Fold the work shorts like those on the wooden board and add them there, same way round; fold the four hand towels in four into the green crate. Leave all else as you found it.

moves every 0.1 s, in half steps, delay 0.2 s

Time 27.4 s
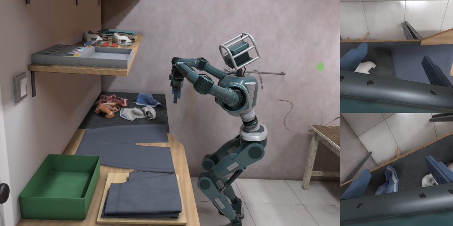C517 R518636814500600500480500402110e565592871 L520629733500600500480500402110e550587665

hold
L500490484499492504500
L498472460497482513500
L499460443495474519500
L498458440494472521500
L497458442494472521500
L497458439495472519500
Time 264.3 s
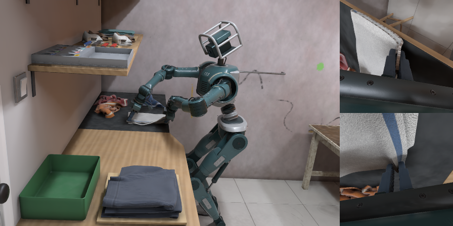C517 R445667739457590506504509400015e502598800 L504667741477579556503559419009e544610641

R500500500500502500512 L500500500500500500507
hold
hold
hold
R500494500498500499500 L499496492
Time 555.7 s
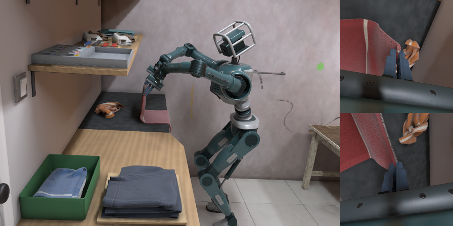C517 R466623803442582498418442497003e539566865 L469627744442582498418442497005e543569685

R580548512498500506500 L570548511499500507500
R568550510498500506500 L559546508501500506500e500508497
R555548510499502507500 L547542509501500506500
R549546508499502507500 L542540508499500507500
R548544507501500506500e496518505 L542542508499500507500
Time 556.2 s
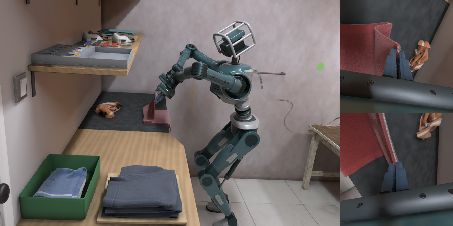C517 R486636806437578497423437497003e543569875 L487639747437578498422437497005e545571681

R548544507501500506500e495516503 L542542508499500507500
R548546507499500507500e492524501 L543542506499500507500
R551548509499500507500e490530500 L547542509499500507500
R552546508501500508500 L549542508498500506500
R554546509499500507500 L549540508499500507500
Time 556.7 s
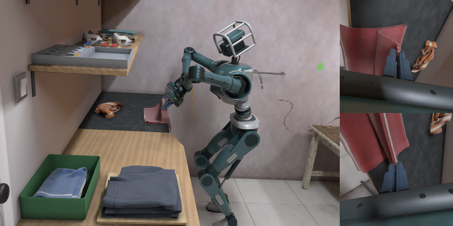C517 R499649808432573497427432497003e542574877 L499651749432573498427431497005e542577683

R554546509499500507500 L551540507499500507500
R557550509499500507500 L557544509499500507500e477538533
R558550507501500508500 L557544509499500507500e476540540
R536530506 L536528506
R513510503
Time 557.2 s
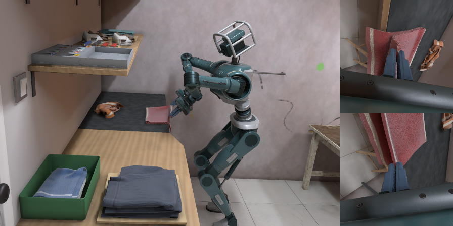C517 R515662810427568497432427497003e538586876 L513662751427568498432427497005e536586689

hold
hold
hold
R498498499499500502500
hold
R500500500
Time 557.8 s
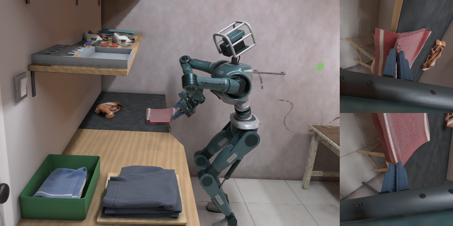C517 R518664811426567497433426497003e536591874 L516665752426567497433426498005e534590692

R497498500 L497496500
R477474497501500496500 L480474497500500497500
R451444492501500493500 L459446491501500493500
R439428488501500493500e524426511 L449430488502500491500
R437428489501500493500 L446430488502500491500
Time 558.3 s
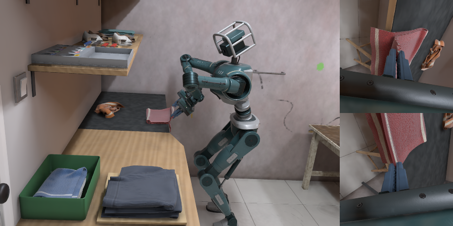C517 R514660810427568497432427497003e537588875 L513661751427568497432427498005e535587691

R439438490502500491500 L447438489501500493500
R442446490501500493500 L449448491501500493500
R443452491501500493500 L451454492501500493500
R443452491501500493500 L451454492501500493500
R443452491501500493500 L451454492501500493500
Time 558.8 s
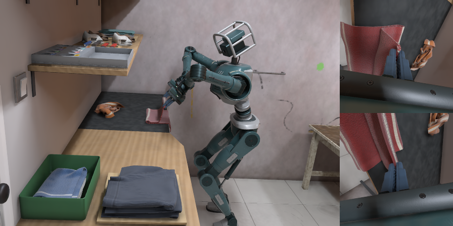C517 R498643807433574497426433497003e543573877 L499644748433574498426433497005e543574681

R443454491501500493500 L449456491501500493500e510476500
R433460491499500494500 L442462490499500494500
R423468491499500494500e488488473 L436468488499500494500
R419472490501500493500 L433472488501500493500
R425474489502500494500 L436474488499498494500
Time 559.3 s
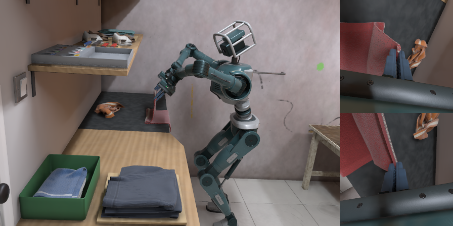C517 R481631805438579497422438497003e543567873 L484632746438578498422438497005e546569680

R468498495501500498500 L474500495
R518528504500500503500 L520526503500500503500
R545542507499500504500 L545540505501500506500
R551544507499500504500 L548542504501500506500
R558552507499500507500 L551552507499500507500e498510496
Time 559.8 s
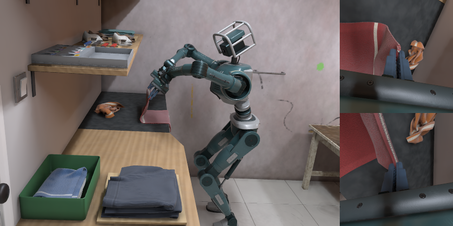C517 R473631804440580497420440497003e540568868 L478632745440580498420440497005e545570682

R565560511501502508500 L559558508498500509500
R568562510500502510500 L565560511500500510500
R568562510500500510500e494530508 L564562509500500510500
R564554509498500509500e493528505 L558554510498500509500
R558546507499500507500 L554544509499500507500
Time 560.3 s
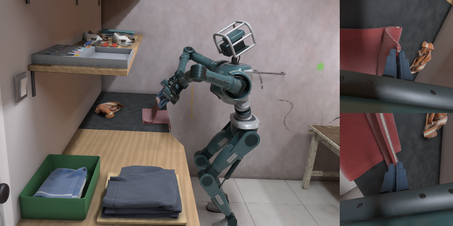C517 R489646806433574498426433497003e540573873 L493647747433574498426433497005e544574681

R555542508501500506500 L551540507499500507500
R556542506501500506500 L549542505499500507500
R562546508499500507500 L552542508499500507500
R564548509500500510500e483548486 L554542509499500507500e477540533
R543532506 L536528506
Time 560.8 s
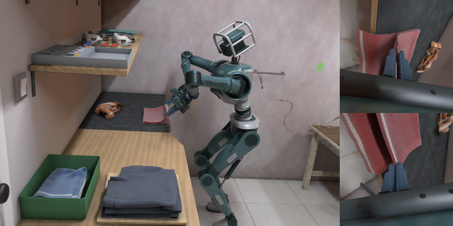C517 R505659808428570497430428497003e538582874 L508660749428569497431428497005e539584685

L514512501
hold
hold
hold
R500502500 L507502501
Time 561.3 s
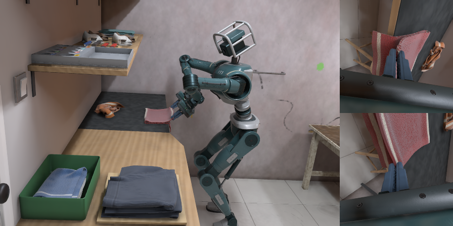C517 R513665809426567497433426497003e536589872 L514665750426567497433426497005e536590689

R503504500 L518504499
R503506500 L523506500
R503504500499500502500 L523506500
L513504500499500502500
hold
hold
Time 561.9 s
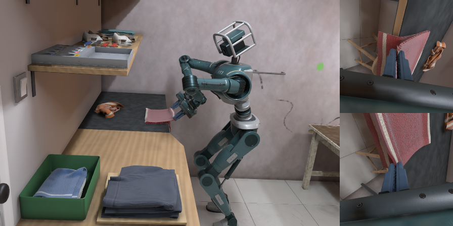C517 R513665809426567497433426497003e535590872 L518666750426567497433426497005e535592690

hold
R500500500500500500510 L501500498500500500505
R500502500500500500507
L500502500
R500500500500500500497 L500502500500500500497
L500500500
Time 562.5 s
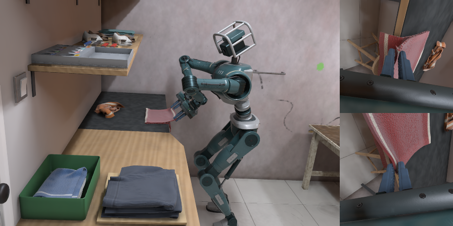C517 R513666809426567497433426497010e535590872 L519666750426567497433426498009e535592691

R500500500500500500505
L500500500500500500505
hold
R500500500500500500497 L500500500
hold
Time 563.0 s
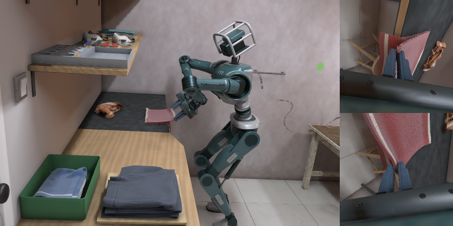C517 R513666809426567497433426497010e535590872 L519666750426567497433426498009e535593691

hold
R500500500500500500505
hold
hold
R500500500500500500497
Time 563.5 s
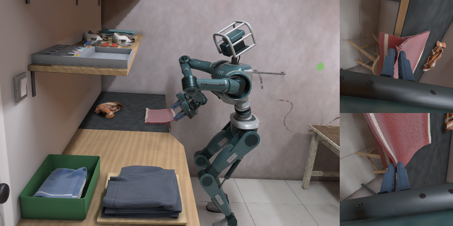C517 R513666809426567497433426497010e535591872 L519666750426567497433426498009e535593691

hold
hold
R500500500500500500505
hold
hold
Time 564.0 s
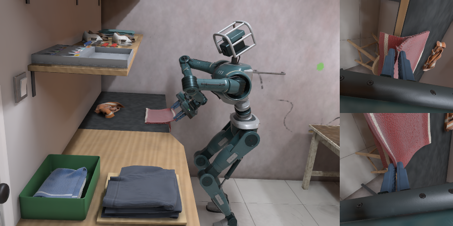C517 R513666809426567497433426497005e535591872 L519666750426567497433426498009e535593691

R500500500500500500497
hold
hold
R500500500500500500505
hold
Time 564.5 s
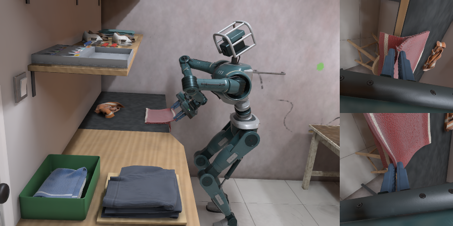C517 R513666809426567497433426497005e535591872 L519666750426567497433426498009e535593691

hold
R500500500500500500497
hold
hold
R500500500500500500505
